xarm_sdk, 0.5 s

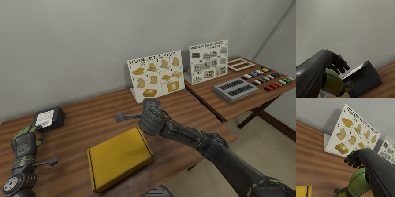R 426 4 161, 26 1 -97, 97 -2 26, 70, tips 15 4 124, 21 89 125, 4 89 126, -13 90 122, -27 88 109. L 369 540 81, 78 36 -51, -46 -22 -86, 27, tips 15 -26 124, 21 -68 125, 4 -68 125, -13 -69 121, -27 -71 109. Base. Head 0 45. Camera 102 2 586, 71 0 -71, 0 -100 0
right.set_servo_cartesian([426.5, 4.2, 161.3, 165.1, -0.7, 89.1])
right.set_gripper_position(620)
right.move_thumb(15.3, 4.3, 124.3)
right.move_index(21.2, 89.3, 125.3)
right.move_middle(3.8, 89.4, 125.5)
right.move_ring(-12.6, 89.7, 121.7)
right.move_little(-26.8, 88.0, 109.5)
left.set_servo_cartesian([369.2, 540.3, 81.0, -120.5, -0.2, -65.3])
left.set_gripper_position(243)
left.move_thumb(14.7, -25.7, 124.3)
left.move_index(21.2, -68.2, 125.0)
left.move_middle(4.1, -68.2, 124.9)
left.move_ring(-12.8, -68.9, 121.4)
left.move_little(-27.1, -71.3, 109.1)
base.move(0.0, 0.0, 0.0)
head.move(0.0, 45.0)

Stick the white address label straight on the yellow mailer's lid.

right.set_servo_cartesian([426.7, 3.9, 161.2, 165.1, -0.7, 89.1])
right.move_thumb(15.4, 4.9, 124.3)
right.move_index(21.1, 89.4, 125.2)
right.move_middle(3.9, 88.6, 125.2)
right.move_ring(-12.6, 89.9, 121.7)
right.move_little(-27.6, 90.8, 108.5)
left.set_servo_cartesian([398.0, 553.4, 78.6, -120.5, -0.2, -65.3])
left.set_gripper_position(247)
left.move_thumb(14.8, -25.4, 124.4)
left.move_index(21.3, -68.4, 124.9)
left.move_middle(4.1, -68.3, 124.7)
left.move_ring(-12.8, -69.2, 121.5)
left.move_little(-27.2, -71.1, 109.1)
base.move(-0.1, -0.2, 0.0)
